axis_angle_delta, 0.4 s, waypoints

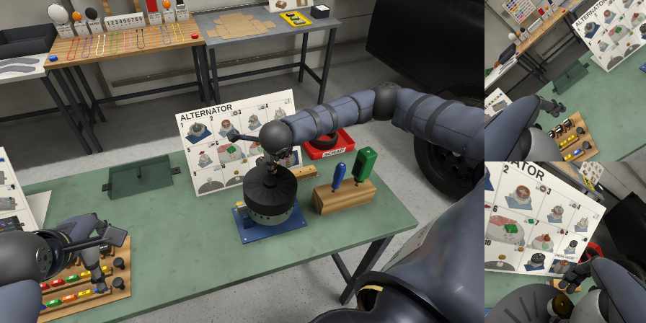R 521 -73 209, 0 0 -100, 66 -75 0, 39, tips 15 20 124, 23 74 126, 7 74 125, -10 41 64, -22 40 58. L 460 400 321, 0 0 -100, -94 34 0, 96, tips 15 12 123, 24 -106 124, 6 -106 125, -10 -40 66, -22 -39 59. Base. Camera 101 313 804, 58 -39 -71, -59 -81 -4

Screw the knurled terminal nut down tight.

right position: 0.0 0.0 -0.1; rotation: 0.00 0.00 1.00 29.2; gripper: 4.2; thumb: 0.0 -0.3 0.1; index: 0.0 0.0 0.0; middle: 0.0 0.0 0.0; ring: 0.0 0.0 0.1; little: 0.0 0.0 0.0
left position: 0.0 0.0 0.0; thumb: 0.0 -0.1 0.0; index: 0.0 0.0 0.0; middle: 0.0 -0.1 0.0; ring: 0.0 0.0 -0.1; little: 0.1 0.1 -0.1
base: 0.0 0.0 0.0
